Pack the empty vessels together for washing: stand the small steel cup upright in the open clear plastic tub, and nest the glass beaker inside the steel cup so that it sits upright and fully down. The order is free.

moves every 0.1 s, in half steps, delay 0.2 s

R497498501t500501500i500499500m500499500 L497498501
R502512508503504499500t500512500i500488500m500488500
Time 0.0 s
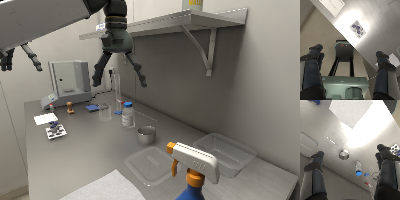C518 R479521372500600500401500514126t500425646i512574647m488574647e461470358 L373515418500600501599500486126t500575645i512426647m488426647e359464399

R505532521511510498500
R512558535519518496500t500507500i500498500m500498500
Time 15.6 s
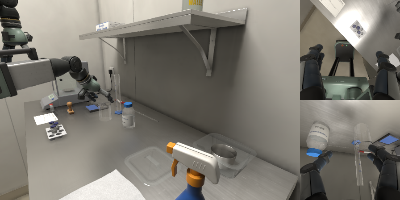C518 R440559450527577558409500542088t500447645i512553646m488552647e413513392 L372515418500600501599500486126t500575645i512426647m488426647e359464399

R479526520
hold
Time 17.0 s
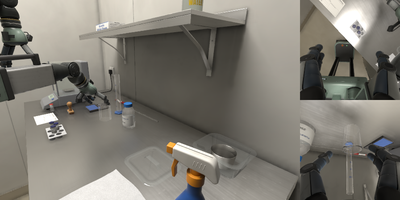C518 R435564455525577559408500539089t500447645i512553646m488552647e411518396 L372515418500600501599500486126t500575645i512426647m488426647e359464399

R503538538
R508542537
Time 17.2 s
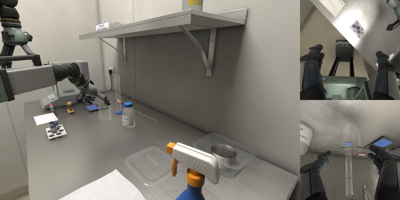C518 R435565457525577559408500539092t500445645i512554646m488553647e411518397 L372515418500600501599500486126t500575645i512426647m488426647e359464399

R512544535
R513542531
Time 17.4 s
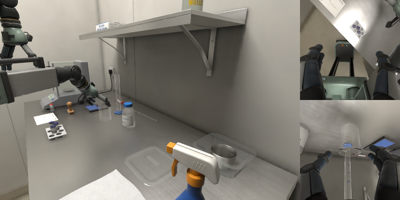C518 R435569461525577559408500539092t500445645i512554646m488554647e411522401 L372515418500600501599500486126t500575645i512426647m488426647e359464399

R511536527
R507526517
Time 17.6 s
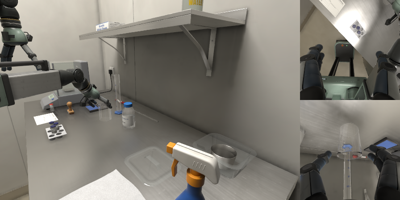C518 R436573464525577559408500539092t500445645i512554646m488554647e412525404 L372515418500600501599500486126t500575645i512426647m488426647e359464399

R503514509
hold
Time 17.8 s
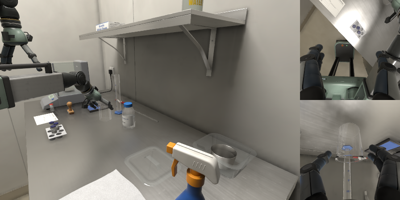C518 R437575465525577559408500539092t500445645i512554646m488554647e413526405 L372515418500600501599500486126t500575645i512426647m488426647e359464399

hold
hold
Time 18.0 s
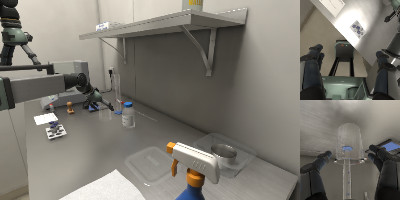C518 R437576466525577559408500539092t500445645i512554646m488554647e413528406 L372515418500600501599500486126t500575645i512426647m488426647e359464399

Rt500507500i500493500m500495500
Rt500513500i500487500m500489500
Ri500487500m500489500
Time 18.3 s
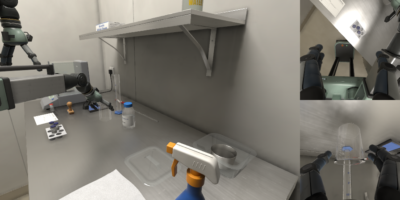C518 R437577466525577559408500539090t500446645i512553646m488553647e413528406 L372515418500600501599500486126t500575645i512426647m488426647e359464399

Rt500508500i500487500m500489500
Ri500495500m500490500
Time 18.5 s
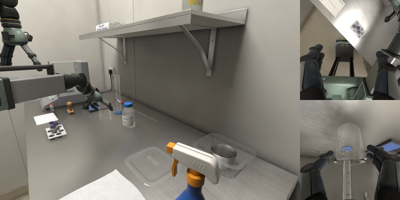C518 R437577466525577559408500539073t500455645i512544646m488545647e413528406 L372515418500600501599500486126t500575645i512426647m488426647e359464399

Rt500503500i500495500m500495500
Rt500494500i500499500m500500499
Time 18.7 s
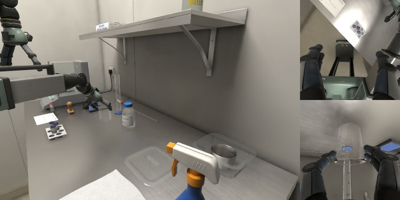C518 R437577466525577559408500539066t500457646i512540646m488540647e413528406 L372515418500600501599500486126t500575645i512426647m488426647e359464399

Rt500499500i500496500m500498499
Rt500505499i500494499m500494499
Rt500513499i500488499m500488499
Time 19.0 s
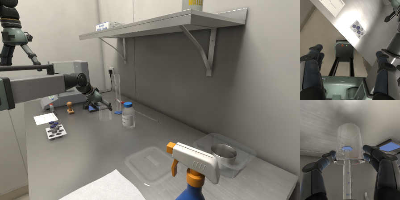C518 R437576466525577559408500539068t500454646i512539646m488539646e413528406 L372515418500600501599500486126t500575645i512426647m488426647e359464399

R500494500
R499472497500502500500t500513499i500488499m500489499
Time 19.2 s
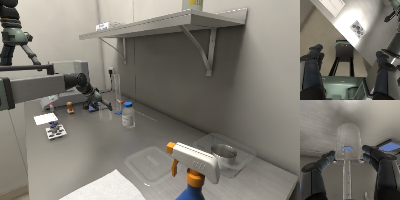C518 R437577466525577559408500539064t500456645i512537646m488537646e413528406 L372515418500600500599500486126t500575645i512426647m488426647e359464399

R502446494500504500500
R509420472500508500500
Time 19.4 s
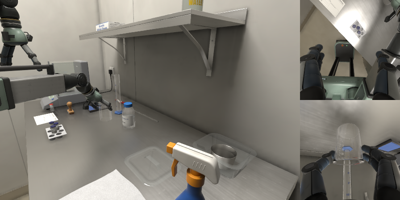C518 R437576466525577559408500539063t500456645i512536646m488536646e413528406 L372515418500600500599500486126t500575645i512426647m488426647e359464399

R518406447500512500500
R530414414500514500500
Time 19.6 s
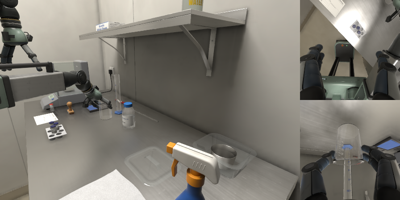C518 R438571465526577559409500540063t500456645i512535647m488536646e413523406 L372515418500600500599500486126t500575645i512426647m488426647e359464399

R540430389500516500500
R547454372500518500500
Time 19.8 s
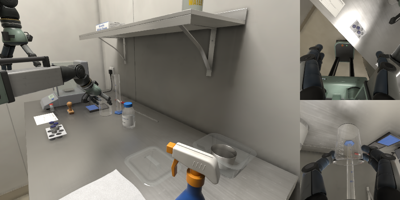C518 R440563460528577558410500544063t500456645i512535647m488536646e413517401 L372515418500600500599500486126t500575645i512426647m488426647e359464399

R553470367500520500500
R561482367500520500500
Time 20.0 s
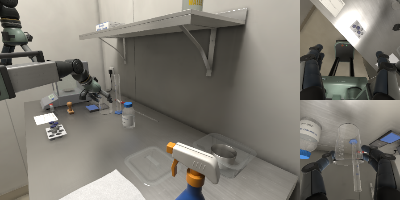C518 R443559450530577556412500548063t500456645i512535647m488536646e415514393 L372515418500600500599500486126t500575645i512426647m488426647e359464399

R570484371500520500500
R581486376500520500500
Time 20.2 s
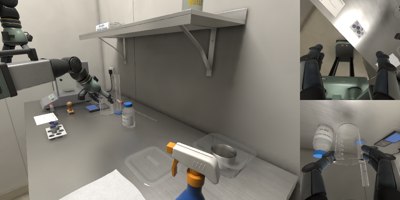C518 R448558440533577555415500552063t500456645i512535647m488536646e416513384 L372515418500600500599500486126t500575645i512426647m488426647e359464399

R591488383498522499500
R600488391498522499500
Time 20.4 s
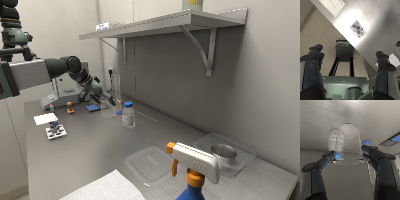C518 R454557430536577553418499557063t500456645i512535647m488536646e419512376 L372515418500600500599500486126t500575645i512426647m488426647e359464399

R607488399498524499500
R612486405500524500500
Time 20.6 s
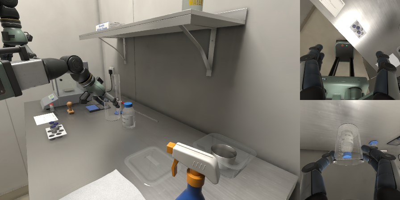C518 R459556423538577552420500560063t500456645i512535647m488536646e421512372 L372515418500600500599500486126t500575645i512426647m488426647e359464399

R618486411500524500500
R622486415500524500500
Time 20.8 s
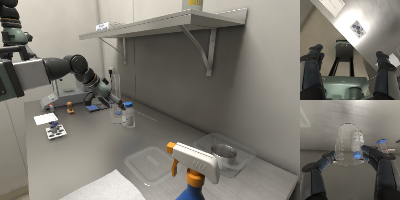C518 R467555415541577549424500565063t500456645i512535647m488536646e426511367 L372515418500600500599500486126t500575645i512426647m488426647e359464399

R625486418498524499500
R627486422498524499500
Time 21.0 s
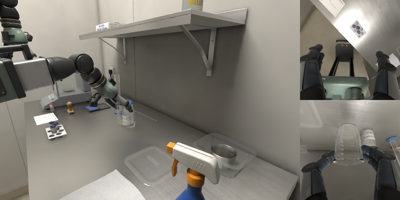C518 R477554408544577546428499570063t500456645i512535647m488536646e431510362 L372515418500600500599500486126t500575645i512426647m488426647e359464399

R627486425499522497500
R629486429501522498500
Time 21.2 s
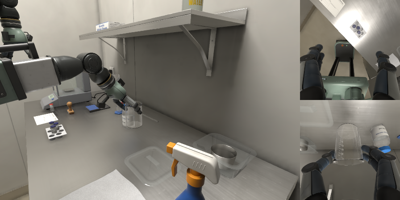C518 R489553400548577542434500575063t500456645i512535647m488536646e442509357 L373515418500600501599500486126t500575645i512426647m488426647e359464399

R631486430501522498500
R630486432500522500500
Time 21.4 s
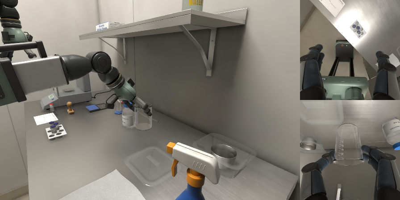C518 R497553396550577540437500578063t500456645i512535647m488536646e445509356 L373515418500600501599500486126t500575645i512426647m488426647e359464399

R630486432498522499500
R630486432498522499500
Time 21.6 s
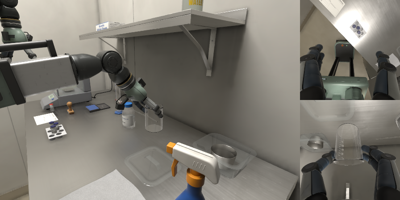C518 R507552390552577538442499581063t500456645i512535647m488536646e453508353 L373515418500600501599500486126t500575645i512426647m488426647e359464399

R633486431498520499500
R633488431500520500500
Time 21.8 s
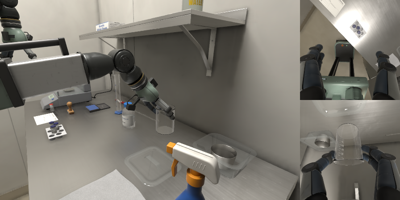C518 R520551384554577534448500585063t500456645i512535647m488536646e465507350 L373515418500600501599500486126t500575645i512426647m488426647e359464399

R630492432501518498500
R625500436501518498500
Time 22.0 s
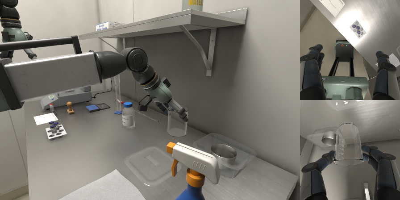C518 R530550378556577530452500588063t500456645i512535647m488536646e474506348 L373515418500600501599500486126t500575645i512426647m488426647e359464399

R614512440501516498500
R588526454500514500500
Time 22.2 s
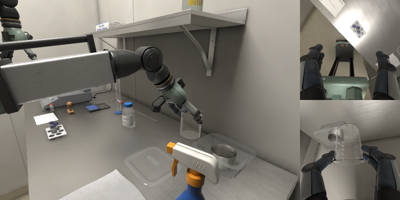C518 R538550374557577529455500590063t500456645i512535647m488536646e479506346 L373515418500600501599500486126t500575645i512426647m488426647e359464399

R560534466
R531528483498506499500
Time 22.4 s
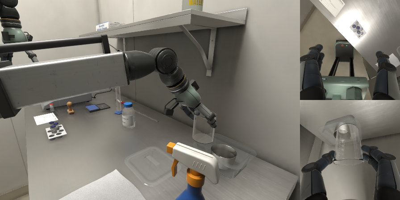C518 R549552368559577526460499592063t500456645i512535647m488536646e490507343 L373515418500600501599500486126t500575645i512426647m488426647e359464399

R513516492
hold
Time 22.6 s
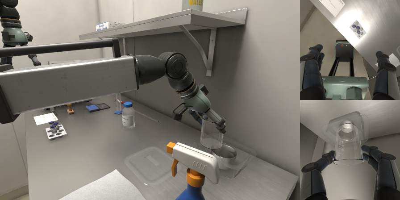C518 R553555366559577525462499592063t500456645i512535647m488536646e493510342 L373515418500600501599500486126t500575645i512426647m488426647e359464399

hold
hold
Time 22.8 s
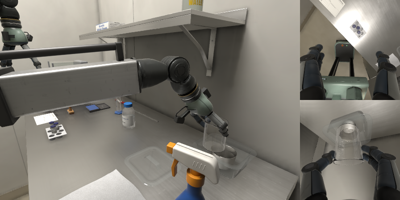C518 R553556366559577524463500593063t500456645i512535647m488536646e494511342 L373515418500600501599500486126t500575645i512426647m488426647e359464399

R497496501
hold
R497494501
R496494502
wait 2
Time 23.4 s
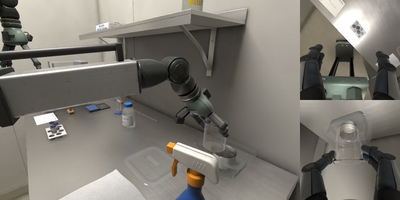C518 R553556366559577524463500593063t500456645i512535647m488536646e493510342 L373515418500600501599500486126t500575645i512426647m488426647e359464399

hold
hold
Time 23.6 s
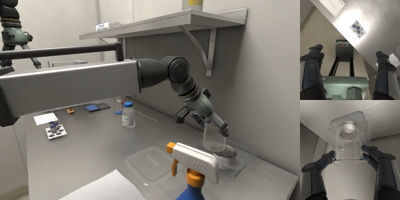C518 R553555366559577524463500593063t500456645i512535647m488536646e493510342 L373515418500600501599500486126t500575645i512426647m488426647e359464399

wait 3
R517498507
R537502516
R559508524
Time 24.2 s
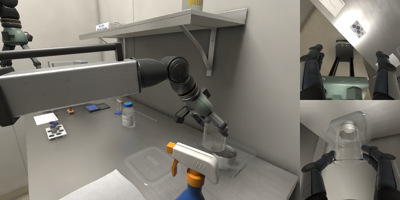C518 R553555366559577524463500593063t500456645i512535647m488536646e493510342 L373515418500600501599500486126t500575645i512426647m488426647e359464399

R566518528
R555536523
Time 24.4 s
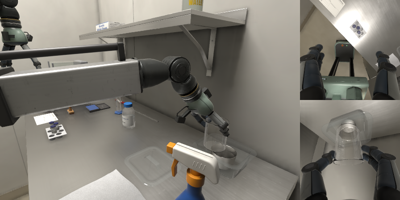C518 R556556367559577524463500593063t500456645i512535647m488536646e498511344 L373515418500600501599500486126t500575645i512426647m488426647e359464399

R535554517
R516560509
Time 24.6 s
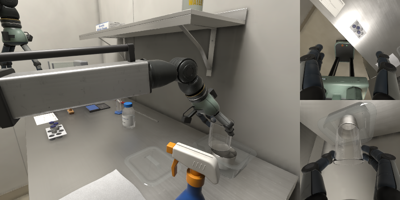C518 R560557369559577524463500593063t500456645i512535647m488536646e501511345 L373515418500600501599500486126t500575645i512426647m488426647e359464399

R505552503
R499540502
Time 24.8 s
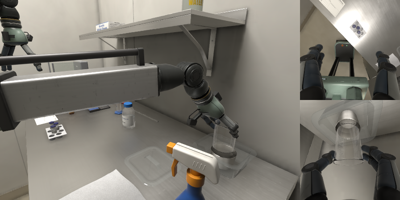C518 R564561371559577524463500593063t500456645i512535647m488536646e505515347 L373515418500600501599500486126t500575645i512426647m488426647e359464399

R497532501
R497526501
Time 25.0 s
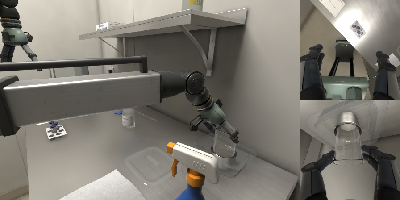C518 R565566371559577524463500593063t500456645i512535647m488536646e505519347 L373515418500600501599500486126t500575645i512426647m488426647e359464399

R497524501
hold
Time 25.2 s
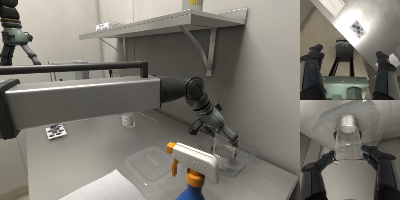C518 R565569371560577524463500593063t500456645i512535647m488536646e505522347 L373515418500600501599500486126t500575645i512426647m488426647e359464399

hold
hold
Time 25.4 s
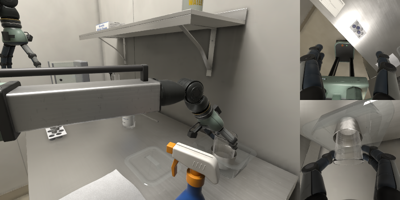C518 R565571371559577524463500593063t500456645i512535647m488536646e505523347 L373515418500600501599500486126t500575645i512426647m488426647e359464399

hold
R498498499t500507500i500495499m500495499
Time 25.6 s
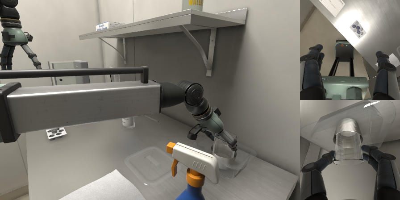C518 R565572371560577524463500593064t500455645i512536647m488537646e505524347 L373515418500600501599500486126t500575645i512426647m488426647e359464399

Rt500499500i500499500m500499500
Rt500498500i500502500m500502500
Rt500496500i500504500m500504500
Rt500490500i500515500m500514500
Rt500488500i500517500m500516500
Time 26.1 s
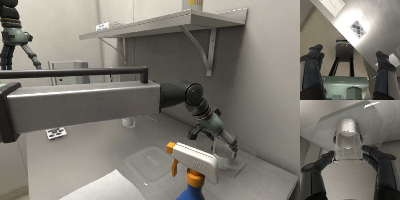C518 R565572371559577524463500593068t500453645i512537647m488538646e505524347 L373515418500600501599500486126t500575645i512426647m488426647e359464399

Rt500495500i500513500m500512500
Ri500505500m500505500
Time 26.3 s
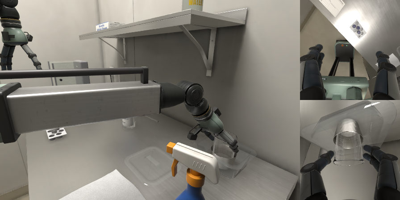C518 R565572371559577524463500593084t500446646i512547647m488547647e505524347 L373515418500600501599500486126t500575645i512426647m488426647e359464399

hold
Rt500502500
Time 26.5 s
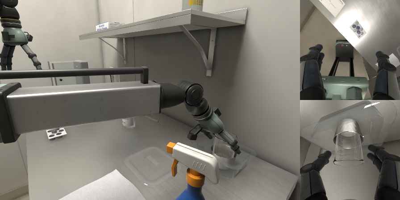C518 R565572371559577524463500593091t500444645i512552647m488552647e505524347 L373515418500600501599500486126t500575645i512426647m488426647e359464399

Rt500501500
R498492499
R499478497
R499456497
R493430495
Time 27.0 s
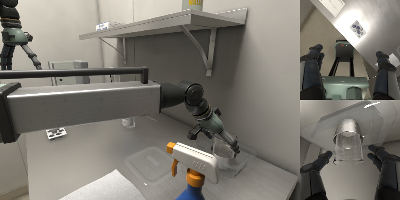C518 R565572371559577524463500593089t500446645i512552647m488553647e505524347 L373515418500600501599500486126t500575645i512426647m488426647e359464399

R481408492
R455402484
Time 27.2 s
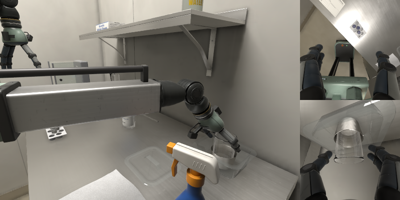C518 R565570371560577524463500593089t500446645i512552647m488553647e505522347 L373515418500600501599500486126t500575645i512426647m488426647e359464399

R426408470
R402426462
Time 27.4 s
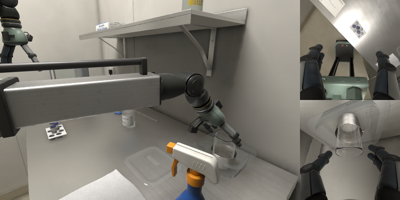C518 R565564370560577524463500593089t500446645i512552647m488553647e505517346 L373515418500600501599500486126t500575645i512426647m488426647e359464399

R393442458
R401458460
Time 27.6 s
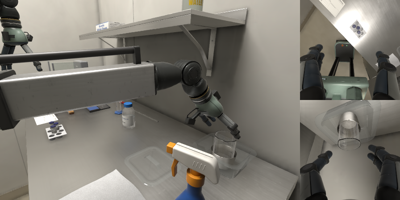C518 R560556369560577524463500593089t500446645i512552647m488553647e501511345 L373515418500600501599500486126t500575645i512426647m488426647e359464399

R418468467
R441478476
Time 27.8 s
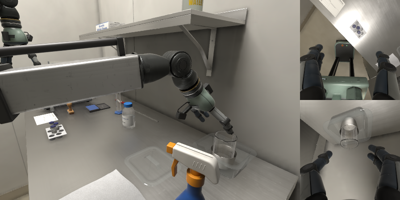C518 R552551365560577524463500593089t500446645i512552647m488553647e493507341 L373515418500600501599500486126t500575645i512426647m488426647e359464399

R465486488
hold
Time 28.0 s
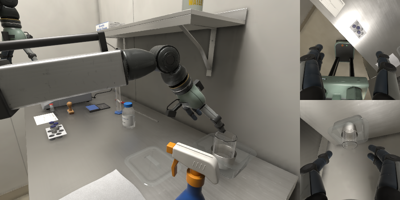C518 R545549362560577524463500593089t500446645i512552647m488553647e485505338 L373515418500600501599500486126t500575645i512426647m488426647e359464399

hold
R497498501
